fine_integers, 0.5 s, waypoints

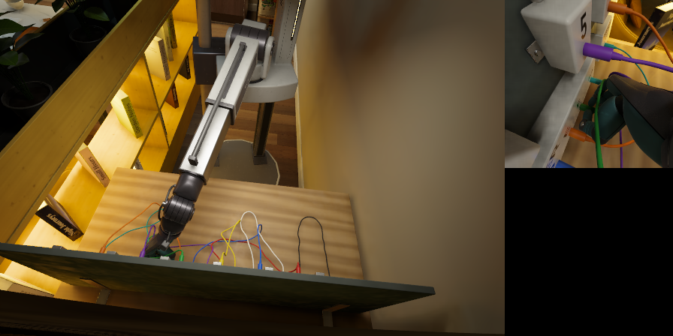R 784 -334 53, 54 18 -82, -19 -92 -33, 0, tips 18 36 104, 19 59 104, 6 35 82, -8 31 74, -17 31 66. Base. Camera 1011 -161 899, -57 15 -81, 12 99 9
78384,-33432,5319,-27318,4031,-7761,0,1778,3575,10361,1902,5917,10387,638,3470,8209,-806,3072,7437,-1739,3144,6628,0,0,0

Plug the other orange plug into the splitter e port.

78458,-33446,4988,-27278,4025,-7740,19,1798,4323,10015,2007,5168,10037,641,3461,8245,-889,3048,7375,-1695,3191,6752,6,2,1
